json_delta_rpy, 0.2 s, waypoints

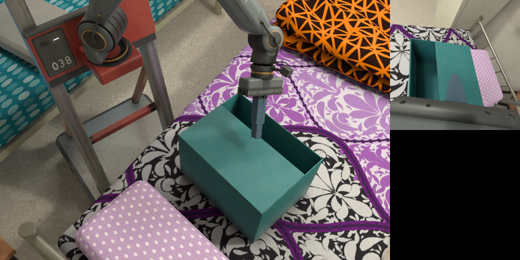R 598 195 292, 47 -40 -78, -19 -91 36, 0. Camera 1035 -335 1242, -47 34 -81, 58 81 0

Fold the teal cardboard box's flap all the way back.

{"arm": {"position": {"x": -25.0, "y": 43.8, "z": -6.6}, "rotation": {"roll": -1.5, "pitch": 0.4, "yaw": -4.5}}}
